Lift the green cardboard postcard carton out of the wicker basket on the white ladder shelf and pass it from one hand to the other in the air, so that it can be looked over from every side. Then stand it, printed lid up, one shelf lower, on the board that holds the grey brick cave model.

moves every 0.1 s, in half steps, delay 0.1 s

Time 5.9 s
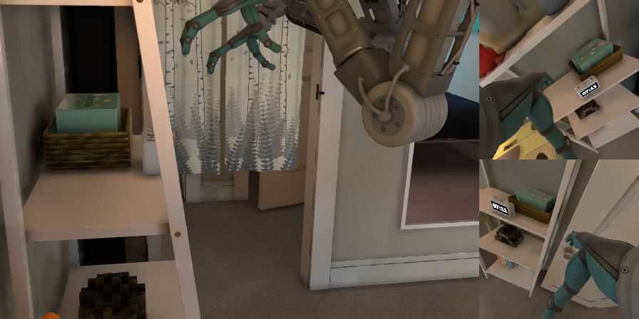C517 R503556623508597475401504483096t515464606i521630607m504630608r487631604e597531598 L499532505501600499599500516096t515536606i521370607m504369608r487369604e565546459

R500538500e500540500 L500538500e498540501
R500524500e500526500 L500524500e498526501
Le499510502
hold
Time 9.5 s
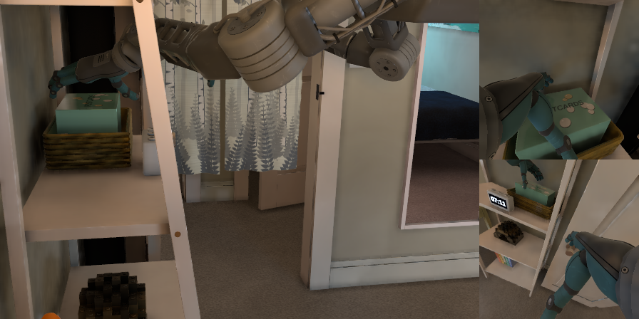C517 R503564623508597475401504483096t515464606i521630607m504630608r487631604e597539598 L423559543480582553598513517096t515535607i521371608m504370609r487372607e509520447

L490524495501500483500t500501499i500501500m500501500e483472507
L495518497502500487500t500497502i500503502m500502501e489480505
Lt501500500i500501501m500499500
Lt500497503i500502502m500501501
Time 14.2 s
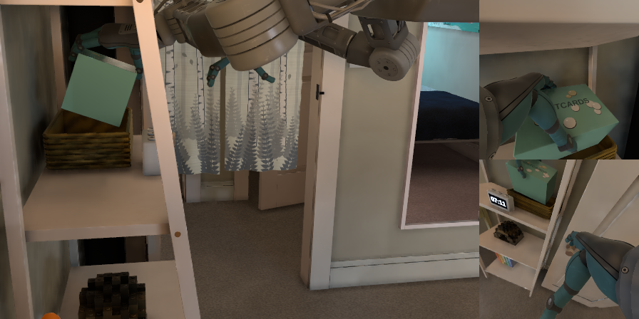C517 R503564623508597475401504483096t515464606i521630607m504630608r487631604e597539598 L433541543457577547590540517096t516518619i520386619m504386620r487382615e505512439

L583484520502500499500e508514500
L594494523i501503502e509518504
L598496524501500496500e511518509
L600498523500500494500e511520516
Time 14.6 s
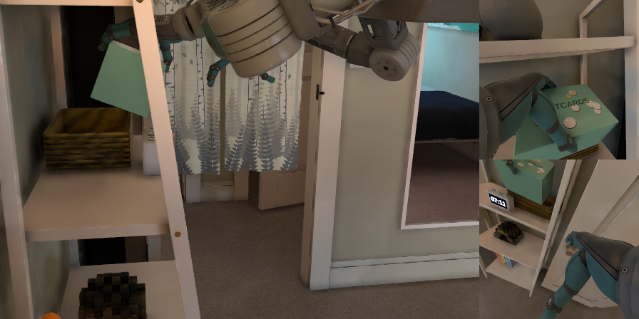C517 R504564623508597475401504483096t515464606i521630607m504630608r487631604e597539598 L449538547456576548590541517096t516518619i520386619m504386620r487382615e507515439

L600498523502500491500e512520519
L600500523502502493500e511522524
R499500498 L598500524500502494500e523536529
R496502487e510490507 L594504523500500494500e537550533
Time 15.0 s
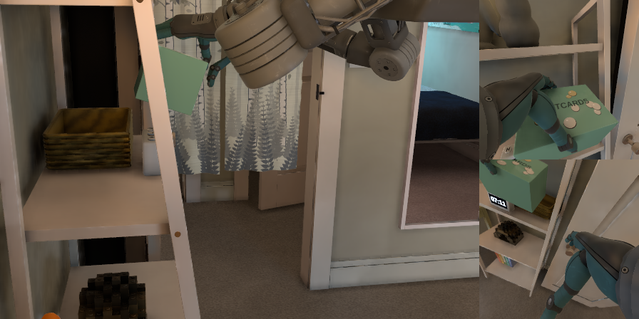C517 R503564623508597475401504483096t515464606i521630607m504630608r487631604e597539598 L469538552460578548591537518096t516518619i520386619m503386620r487382615e509519442

R490504472e520480511 L585514521502500491500e549560534
R483510449e515490502 L568536520502500487500e553560526
R476516432498500501500e505500490 L547558518504500484500e561562518
R470518419e509494502 L529580514505500482500e563558509
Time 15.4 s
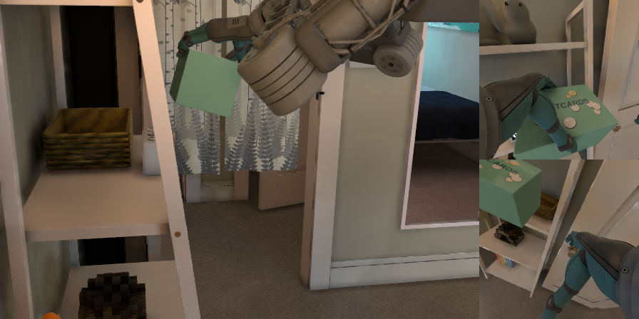C517 R502565618508597476402504483096t515464606i521630607m504630608r487631604e600537599 L487541557465580549594530517096t516518619i520386619m503386620r487382615e518530449

R471518415498498501500e507494504 L521594515505500480500m501502501e552544501
R473518414498498501500 L515600516504500478500t500490503i501505502m501503502e539530499
R475516415496500501500 L513598515505502480500e544532502
R484516423496500499500e504498501 L514596513507500479500r500502501e555536503
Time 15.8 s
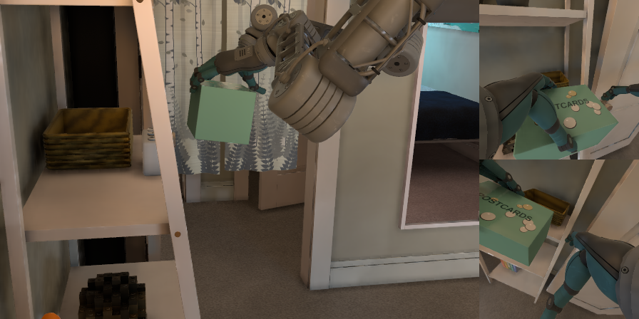C517 R496569601509596475402504482096t515464606i521630607m504630608r487631604e601537598 L493560560476582552597517518096t516518619i520386619m504386621r487382615e529540450

R496516430494500500500e511490509 L515588510505500482500
R503514439494500500500e512492499 L511566509504500484500
R504512443494500500500e510502483 L506546505504502491500
R504508455496500499500e507498490 L503522503503500495500
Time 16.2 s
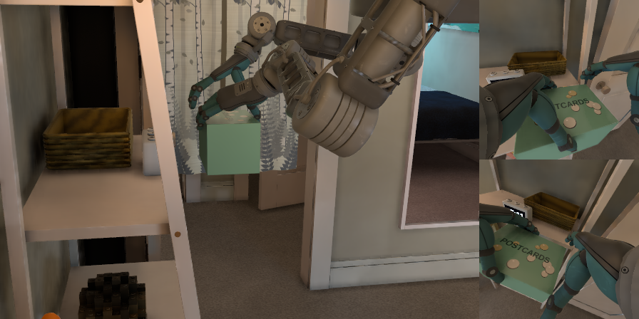C517 R494572586509595471402504482096t515464606i521630607m504630608r487631604e602537598 L496578562487583554598503518096t516518619i521386620m504387621r488383615e537545450

R504508472496500499500e507492502
hold
hold
hold
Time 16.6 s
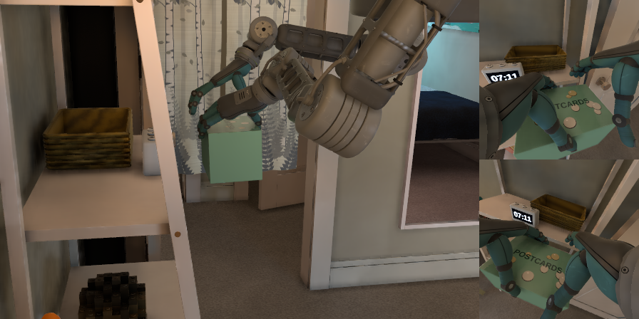C517 R495574579510594469402504482096t515464606i521630607m504630608r487631604e603536597 L497581563489583555598501518096t516517620i521386620m504387621r488383615e538546451

R500500500
hold
L498496501
hold
hold
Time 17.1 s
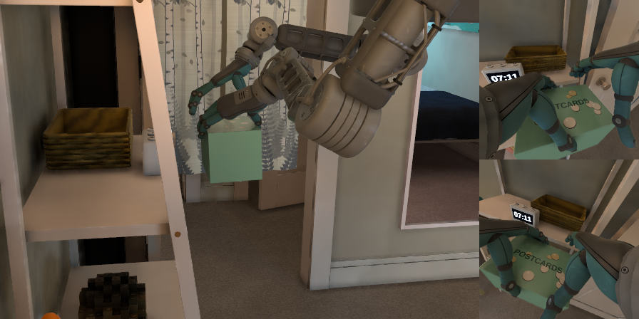C517 R495574579509594468402504482096t515464606i521630607m504630608r487631604e603536597 L497581563489583555598501518096t516517620i521386620m504387621r488383615e538546451

hold
R499504490502500499500t500503504i500496504m500496503r500496503
R501510481503500497500t500503502i500498501m500499500
R502516470503500495500t500503503i500497503m500497503r500497503 Lt501491503m500503500r499503501
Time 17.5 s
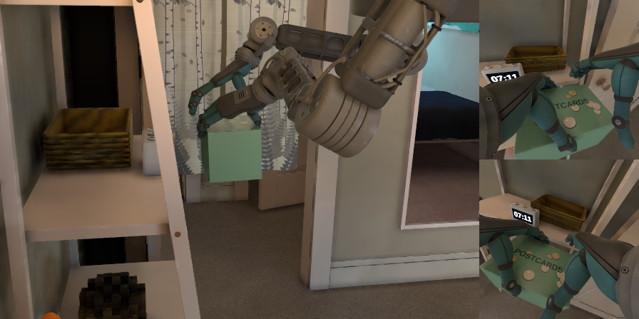C517 R495574579510595469402504482096t515464607i521629607m504630609r487630605e603536597 L497580563489583555598501518096t516517620i521386620m504387621r488383615e538546451

R503518468503502495500t500501501i500499501m500499501
R502518472t500504503i500497502m500498501e499502496
R501518481502500499500t500499499i500499500m500499500e500496508
R502518491t500503501i500497502m500498501 Lt500490503r500500501
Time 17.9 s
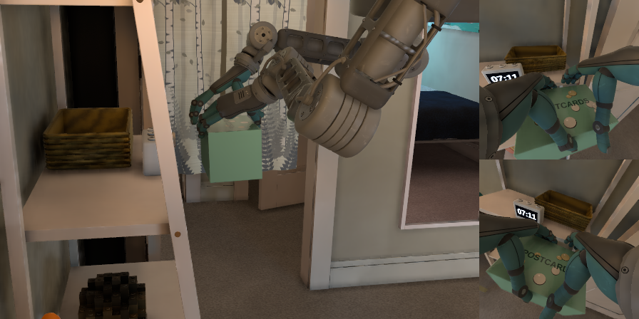C517 R495577573512595470402507483096t515468610i521626610m504627611r487627608e603537595 L497580563489583555598501518096t517518620i521386620m504387621r487384615e538546451

R501514496t499500500i500501500m500501500
R501508498t500504503i500499501m500499500
Rt500506505i500497502m500498501 Lr500504502
Rt500498499i500501499m500501500
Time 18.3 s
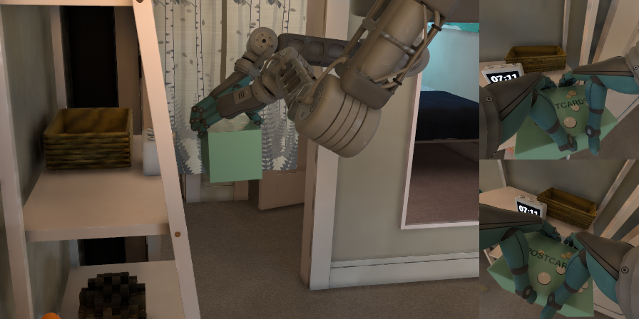C517 R496580572512595471402508483096t515470611i521625611m504626611r487627608e603536596 L497580563489583555598501518096t517517620i520386620m504387621r487382615e538546451

Rt500501501i500497503m500497503r500494504
Rt500501501m500497504
Ri500496504m500496504r500494504
Ri500495504m500495504r500496504
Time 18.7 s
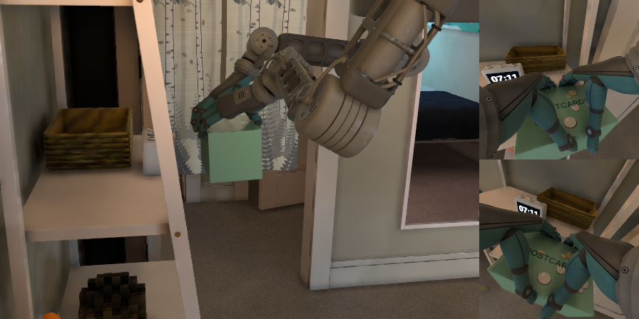C517 R496580572512595471402507483096t515472613i521622614m504623615r487622611e603536596 L497580563489583555598501518096t517517620i520386620m504387621r487383615e538546451

Rt500501501i500494504m500494504r500496503
Rt500499500i500493504m500494504r500495503
Rt500496498i500499501m500495504r500494504
Rt500496497m500495503
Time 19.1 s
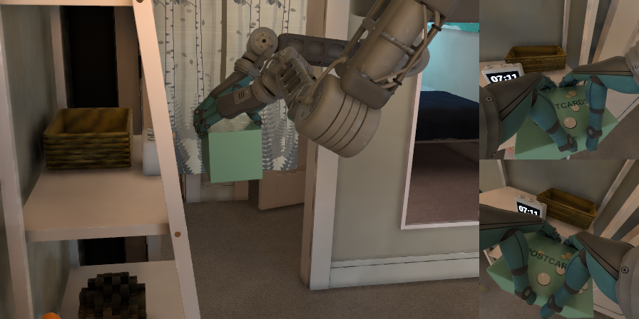C517 R495580572512595471402507483096t515473614i521616618m504616620r488617616e603536596 L497580563489583555598501518096t516518619i520387620m504387621r487383616e538546451

Rm500494503r500496503
Rm500494503r500501499
Rt500501501i500496502m500499500r500498501
Rt500505503i500493503m500498500r500498501 Li500503501
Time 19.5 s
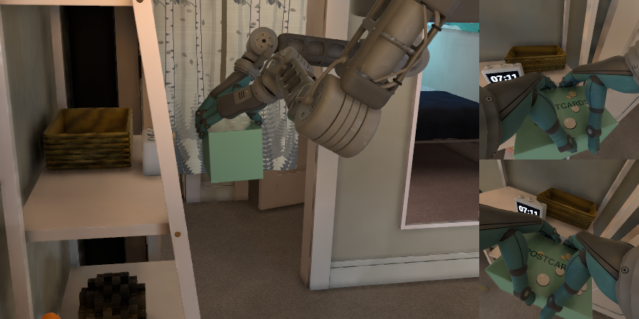C517 R495580572512595471402507483096t515469612i521617618m504612623r487615617e603537596 L497580563489583555598501518096t516518619i520387620m503387621r487383616e538546451

Rt500508505i500491504m500497500r500498501 Lt500489503
Rt500508504i500492503m500496500r500497501
Rt500507503i500490504m500494502r500497501 Lm501501500
Rt500508503i500489504m500493502 Lt501488504
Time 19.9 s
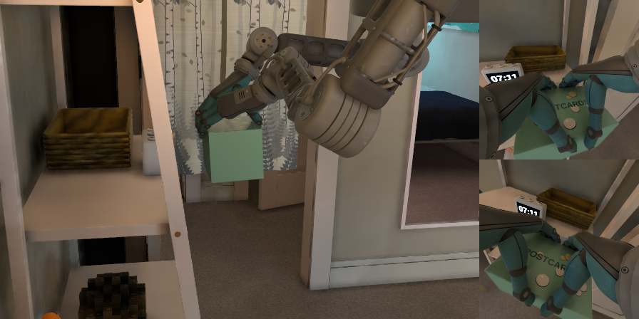C517 R495580572512595471402507483096t516477617i521613620m504611622r487612619e603537596 L497580563489583555598501518096t516518619i520387620m503388621r487384616e538546451

Rm500492502r500498501
R498500499i500489504m500493502r500498501
R496500499t500504501m500493502r500498501 Lt502488504
Lt502487504
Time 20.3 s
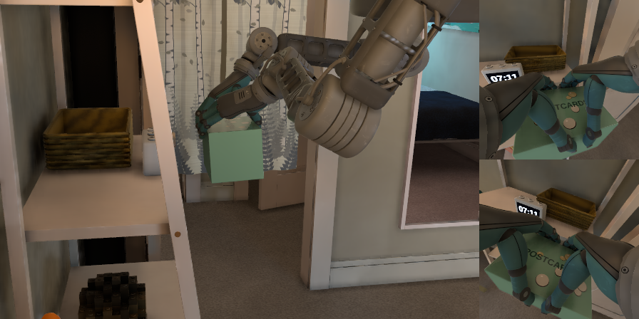C517 R495580572512595471402507483096t515479618i521611621m504610624r487611619e603537596 L497580563489583555598501518096t515518619i520387620m504387621r487384616e538546451

Lm500502501
hold
Rr500497501
R500498500504500499500 L500498500502500501500t501489503
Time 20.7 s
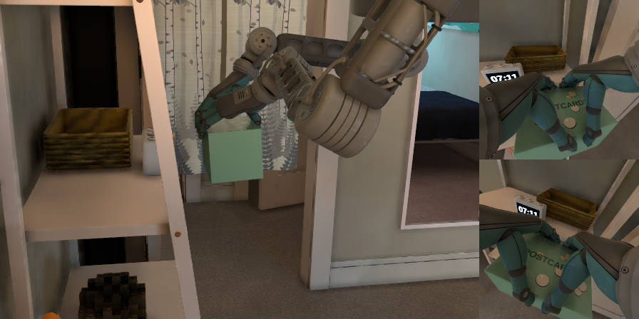C517 R495580572512595471402507483096t515480618i521611621m504609624r487611619e602537596 L497580563490583555598500518096t516517620i520387620m503387621r487384616e538546450

R500498500508500500500 L500500500507500502500
R499498498511500501500 L499500498509498504500
R501498498513500500500 L499500498511498503500t500488503
R501496498511500501500 L500500500509498502500t500494502i500502501m500501500r500501501
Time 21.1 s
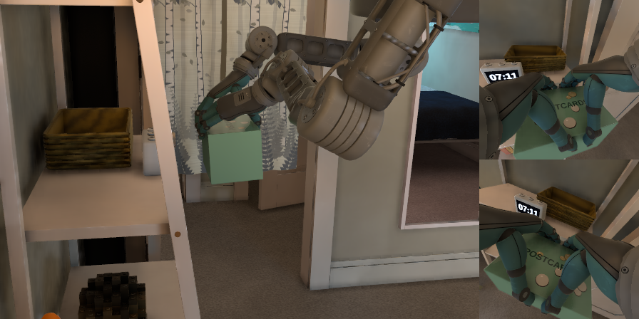C517 R495580572511596476402507483096t515480618i521611621m504609624r487610619e602537596 L497580563489580559598501518096t516517619i520387620m503387621r487384616e538546449

L500500500t501500500i500499500m501500500r500500501
L500500500t500502499i500498499m500498499r500498498
Lt501504498i500496497m500496497r500497497
R500500500 Lt505509495i500491493m500489492r501491492
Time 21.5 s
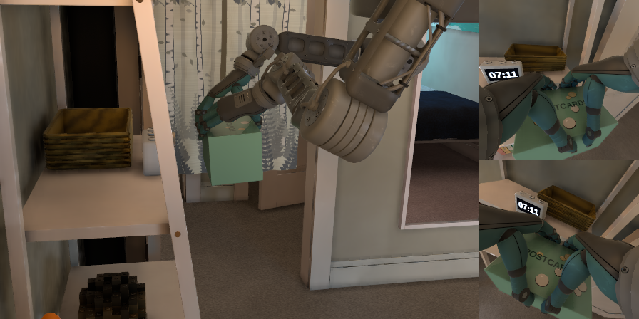C517 R495580572511597479402507483096t516480618i521611621m504609624r487610620e603537595 L497580563488578562598500518096t515519619i520385619m503386621r487382615e539547448

Lt500511493i501492494r501494495
Lt497508495
Rt498503501m501494501 Lt497503497
L501500498t499506495i500493494m501494495r500494495
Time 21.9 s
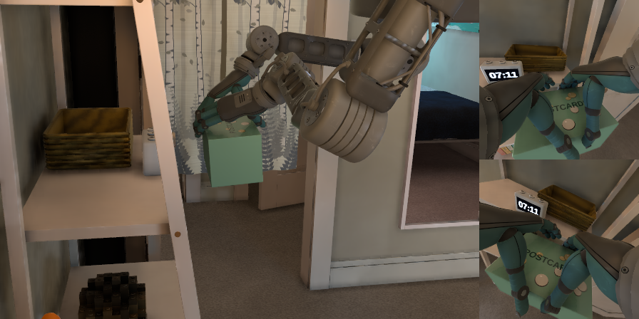C517 R495580572511597480402508483096t517479618i521611621m503609624r487610620e603537595 L497580563488578562598500519096t516530612i521377613m503376613r487376609e540547448

L502494493t500506494
R500506500500502500500 L504488484501500502500r500495496
R501522498500504500500e504496501 L505482474
R503548495499506502500e510488512 L509480460
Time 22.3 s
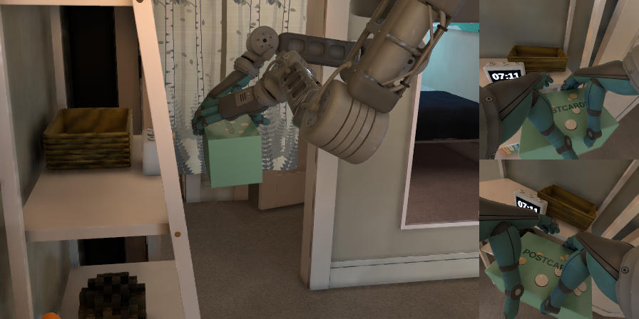C517 R495581572511597480402507484096t516479618i521610621m504609624r487610620e603537595 L497579561487578562598501519096t516536607i521370607m504370609r487370604e540547446

R503572497499508504500e513490502 L512478449
R505590494500510506500t497503501m501494501e512492499 L516482439
R506602492500512508500e507498494 L515484435
R507606494498514509500e500500500 L512488442
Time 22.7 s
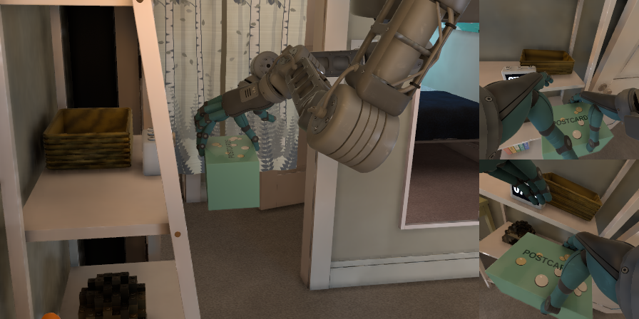C517 R495597570506598479401504490096t516479618i521610621m504609624r487610620e605535595 L500575550487578562598501519096t516536606i521370607m504370609r487369604e541547437

R505606494498514509500e494508493 L509490458
R505606494500512508500e486514494 L505494476
R504606493500512508500e482520487
R505604494498512507500e477522486
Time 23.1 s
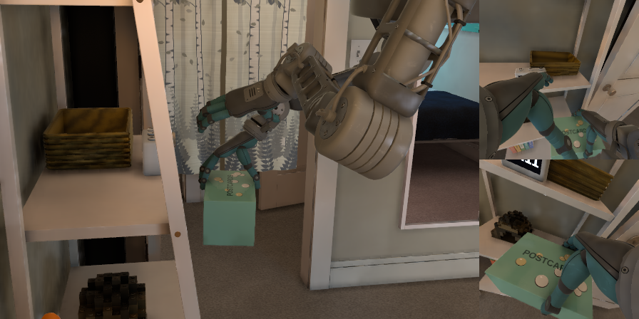C517 R496619569499598478400498499096t515478617i521610621m504609624r488610620e604537594 L502573542487578562598501519096t515536606i521370607m504370609r487369604e542546428

R505598494498512507500e474524481 L500500500
R505582494500510506500e476522476
R505560494501508504500e483518476
R501534498501504502500e489512482
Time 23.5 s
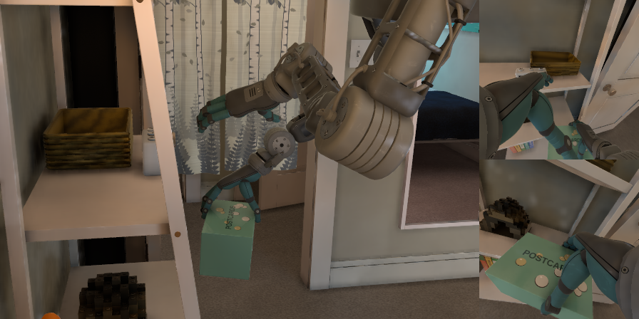C517 R497638568492597478400494507096t515478617i521610621m504609624r488610620e598541591 L502573542487578562598501519096t515536606i521370607m504370609r487369604e542546427

Re496506493
R499500502
R501498502
hold
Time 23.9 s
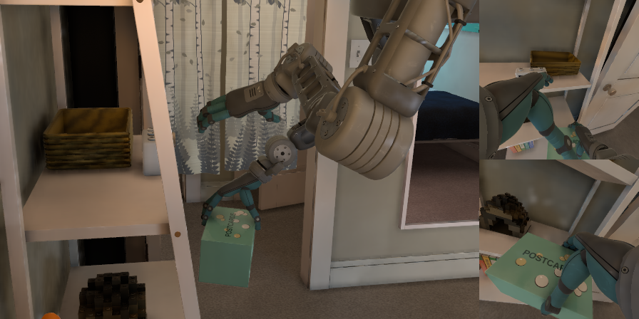C517 R497641568492597478401493508096t515478617i521610621m504609624r488610620e597543589 L502573542488578562598501519096t515536606i521370607m504370609r487369604e542546427

R494500500
R479500498t499503501i498491503m502495501
R457504496
R438506493
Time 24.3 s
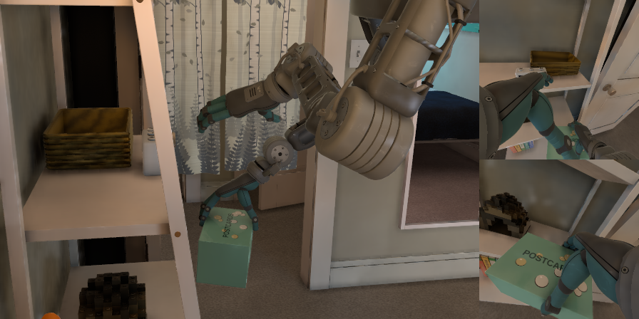C517 R494642568492597478401493508096t515478617i521610621m504609624r488610620e596544588 L502573542488578562598501519096t515536606i521370607m504370609r487369604e542546427

R422510491
R414510490
R409510489
R410510491
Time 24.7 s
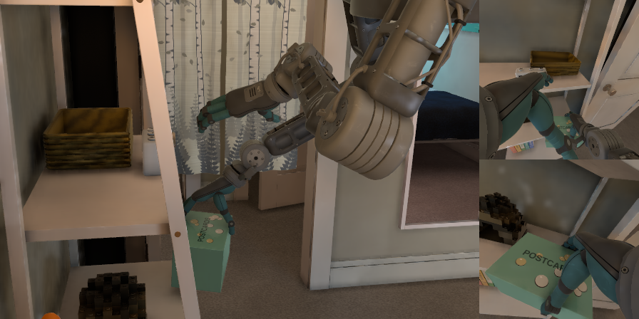C517 R479644566492597478401493508096t516478617i520610621m504609624r487610620e584550587 L502573542487578562598501519096t515536606i521370607m504370609r487369604e542546427

R412510490
R414510490
R420510490
R426508490
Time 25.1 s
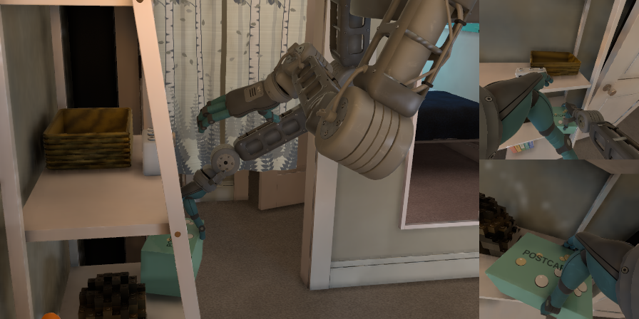C517 R461647564492597478401493508096t516478617i520610621m504609624r487610620e567554584 L502573542487578562598501519096t515536606i521370607m504370609r487369604e542546427

R440508493499500498500
R450508494497500497500
R464510498496500495500
R476514503494500493500
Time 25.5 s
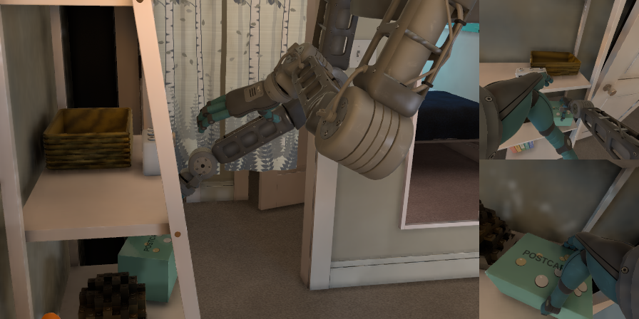C517 R449649562493597477400495508096t516478617i520610621m504609624r487610620e553555583 L502573542487578562598501519096t515536606i521370607m504370609r487369604e542546427

R487514504494500493500i499491503m501495501r500497501
R493512506496500495500
R497506505497500497500
hold
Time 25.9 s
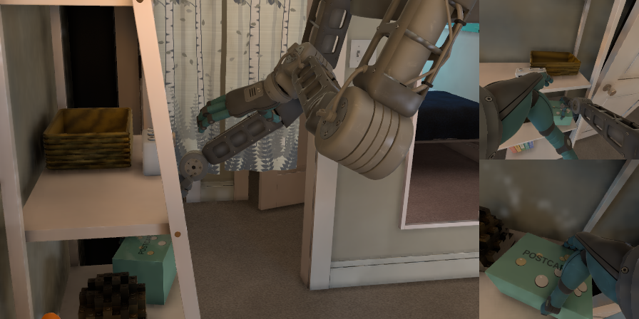C517 R446652563497596474400500508096t516478617i520610621m504608624r487609620e545553585 L502573542487578562598501519096t515536606i521370607m504370609r487369604e542546427

hold
hold
R500500500
R500504500
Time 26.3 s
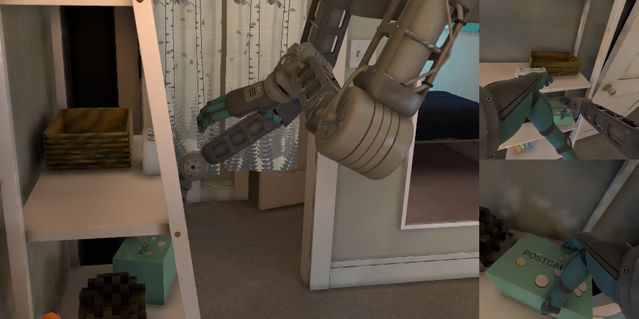C517 R446652563498596473400500508096t516478617i520610621m504608624r487609620e544553586 L502573542488578562598501519096t515536606i521370607m504370609r487369604e542546427

R500508500
R498508501
R500498500
hold
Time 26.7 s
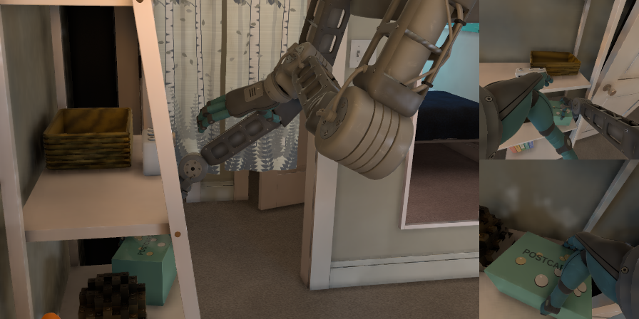C517 R446653563497596473400500508096t516478617i520610621m504608625r487609620e543553586 L502573542487578562598501519096t515536606i521370607m504370609r487369604e542546427

hold
hold
hold
hold
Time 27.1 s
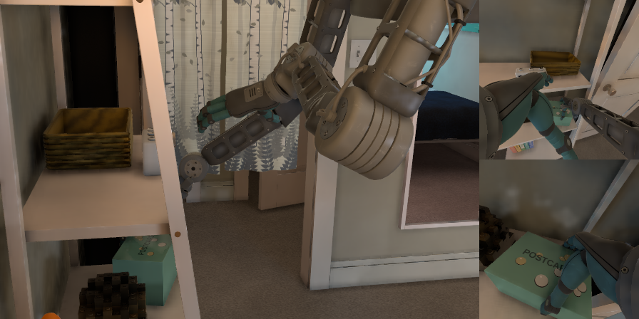C517 R447653563498596473400500508096t516478617i520610621m504608625r487609620e543553586 L502573542487578562598501519096t515536606i521370607m504370609r487369604e542546427

Rt497504501i500491503
R498500501t500502501i500496501m500498500r500499501
Rt500499500i500501500m500501500r500501500
Rt500498499i500502499m500502499r500502499
Rt500496497i500504497m500504497r500504497
